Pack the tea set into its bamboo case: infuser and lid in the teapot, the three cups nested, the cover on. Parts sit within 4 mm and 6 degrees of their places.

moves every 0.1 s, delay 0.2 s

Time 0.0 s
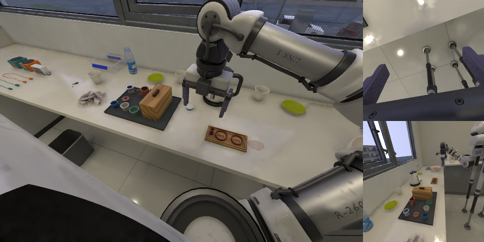C549 R517573325500600499589499455110e585538270

hold
B500502500
B502506500
B504513500
B506520500
B507527500
B508532501
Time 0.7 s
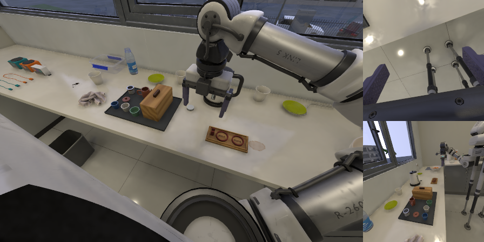C549 R517573325500600500589500455110e584538271

B509536501
B511540501
B512543500
B512544500
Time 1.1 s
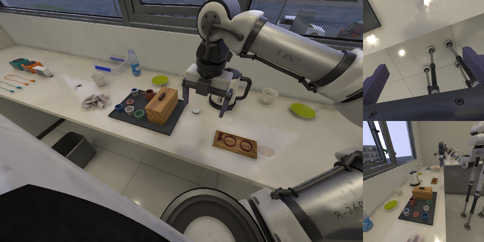C549 R517573325500600499589500455110e583538272

B512544500
B512544501
B511542501
B510539500
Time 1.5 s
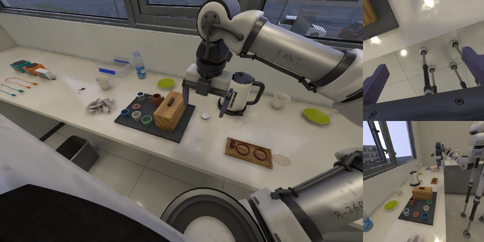C549 R517573325500600499589500455110e583538272

B509535500
B509530500
B507525501
B505519500
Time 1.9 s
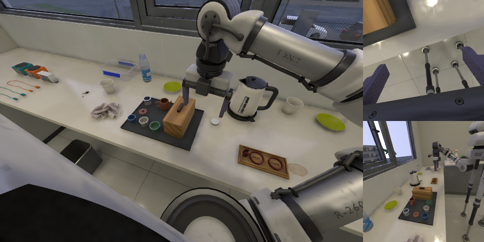C549 R517573325500600499589499455110e584538271

B503512500
hold
hold
hold
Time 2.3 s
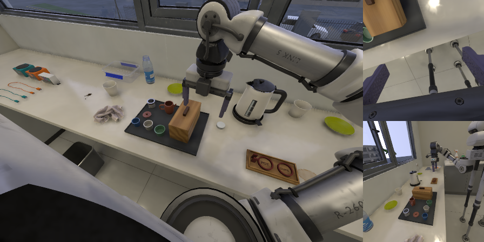C549 R517573325500600499589499455110e585538270

hold
hold
hold
hold
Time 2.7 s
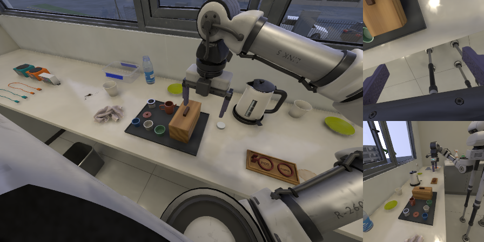C549 R517573325500600499589499455110e585538270

R495503506500500500464
R489507513500501500500
R481513524
R475517531500502500500
R469520538e481511549
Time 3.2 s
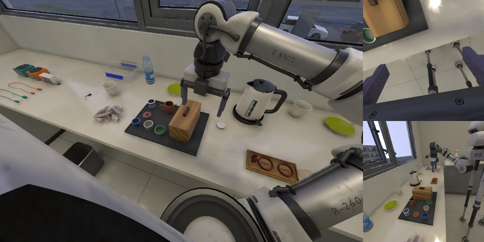C549 R514575328500600499589499454110e582537276

R466522542501502500500e477515553
R465524544501502500500
R465524544501503500500
R465523544
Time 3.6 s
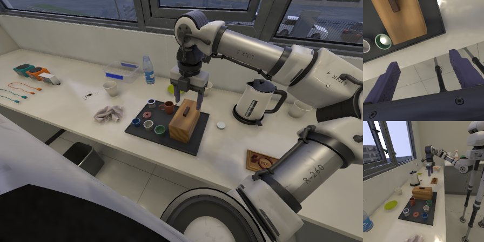C549 R502583343500600499588499452074e573541295

R464523544501502501500
R465524544501502500500
R465524544501503500500
R465525544501503500500
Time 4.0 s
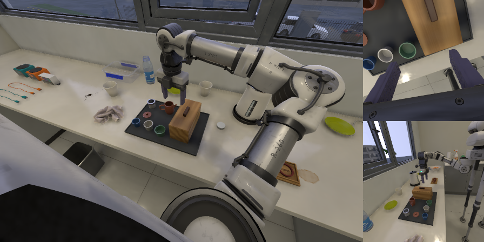C549 R488593361500600499586500449074e559544311

R465526544
R466526544501502500500
R466526543501502501500
R466527543501503501500
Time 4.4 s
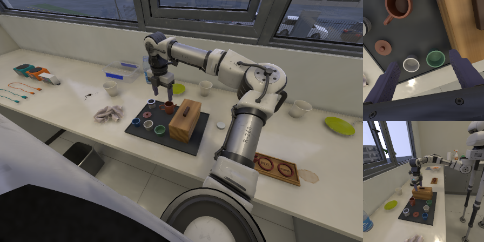C549 R472604380501600499584499446074e542551324

R467529542
R468531540501502500500
R470533538501502500500
R476533531
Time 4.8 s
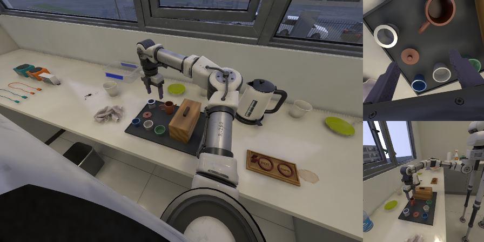C549 R459615397500600500583500444074e522559332

R483530523501501500500
R491524513
R496517506
R499510502
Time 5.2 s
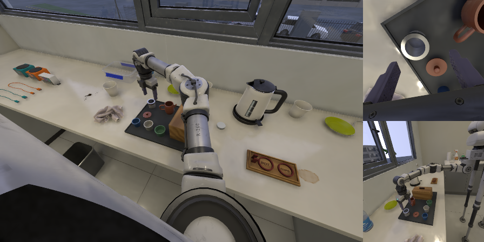C549 R452626406500600500582500442074e507568335

hold
hold
hold
R500505502
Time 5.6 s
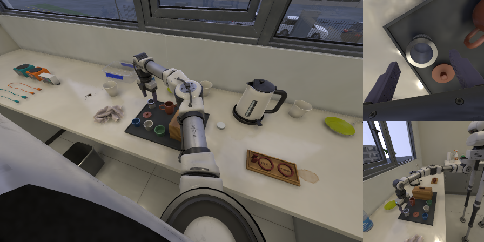C549 R451629407500600500582500442074e506569335

R500511503499501499500
R500515503
R500515502
R500512501
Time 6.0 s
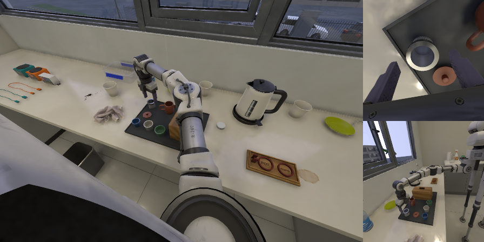C549 R451633408501600499581499441074e504571335

R500509500
R500505500
hold
hold
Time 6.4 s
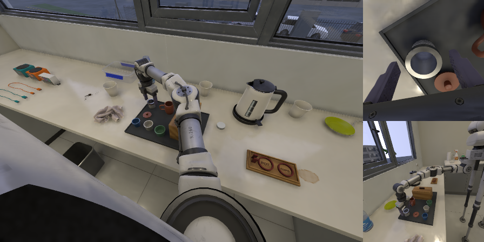C549 R451637408501600500581499441074e503573335

hold
R500500500500500500460
R500500500500500500460
R500500500500500500460
hold
R500500500500500500460
R500500500500500500460
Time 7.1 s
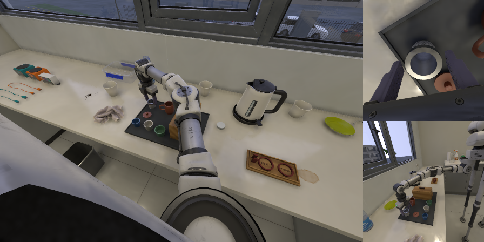C549 R451637408501600500581499441051e503573335

R500500500500500500490
R500500500500500500490
R500496500500500500490
R500489500
R501477499
R503466498500502500500
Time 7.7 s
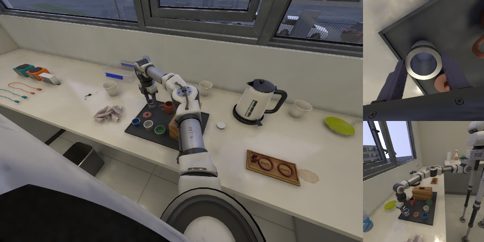C549 R451636408501600500581499441050e504572335

R508457496500506501500
R515454493500511501500
R522458491500515500500
R525466489500517500500
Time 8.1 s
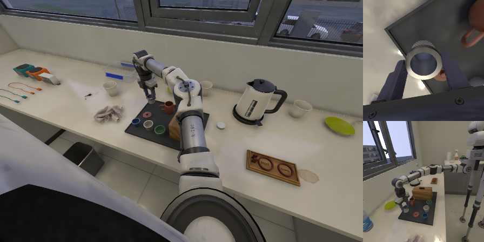C549 R453622407500600500578500437050e509564334

R527476488500518500500
R528484488500519500500
R528491488499520500500
R528496488499520500500
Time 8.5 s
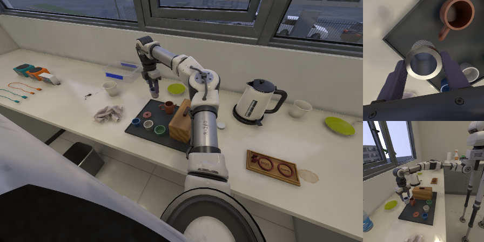C549 R465609402500600501558500419050e522557332

R527501488500519500500
R525505489500517501500
R521510490500515501500
R517515493500512500500
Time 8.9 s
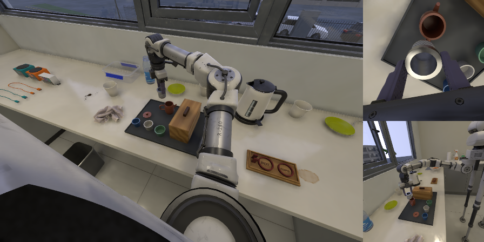C549 R474608398500600500537500407050e534554328

R511517495500507500500
R506516498499503500500
R501511499
R500506500
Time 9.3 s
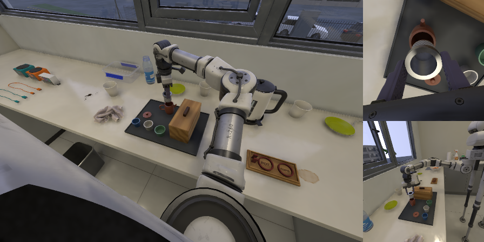C549 R481614395500600500524500403050e540556327

hold
R500500500
hold
R500500500
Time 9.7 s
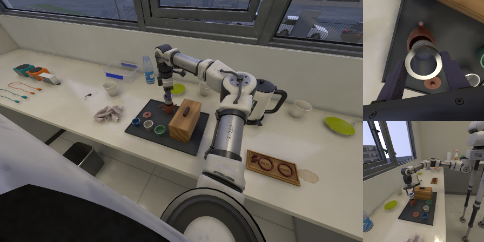C549 R481616395500600500524500403050e540557327

R500506502501500500500
R500512504
R500518503
R500519502
R500519500
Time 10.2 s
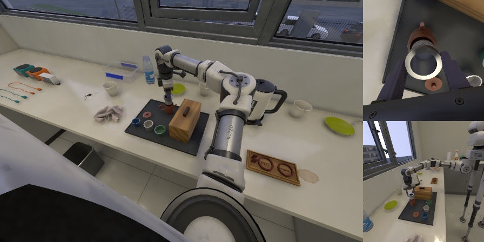C549 R481619396500600500524500403050e540559327

R500516500
R500514500
R500511500
R500508500
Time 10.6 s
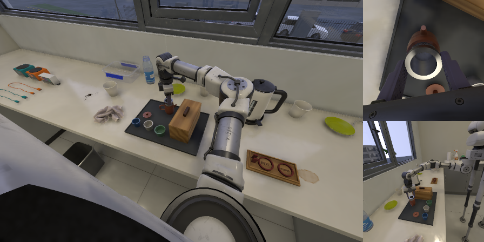C549 R481626396500600500524500403050e540562328

R500506500
hold
R500502500
hold
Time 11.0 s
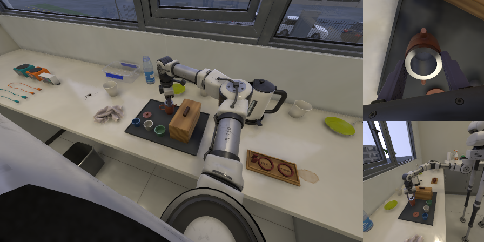C549 R481629396500600500524500403050e540564328

hold
R500500500
hold
hold
hold
R500500500500500500515
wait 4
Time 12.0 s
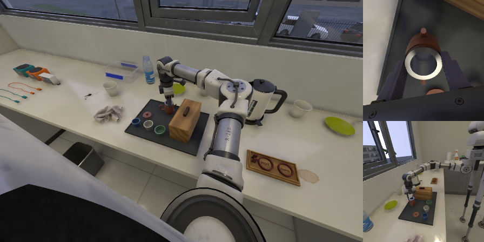C549 R481629396500600500524500403060e540563328

hold
R500498500
R499491500
R495484499500501500500
R485481496
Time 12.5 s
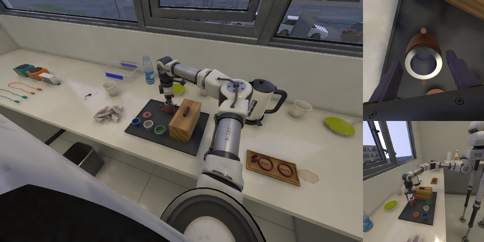C549 R481628396500600500524500403065e540563328

R472486492500502500500
R457496488500502500500
R448505486500503500500
R445513485500503500500
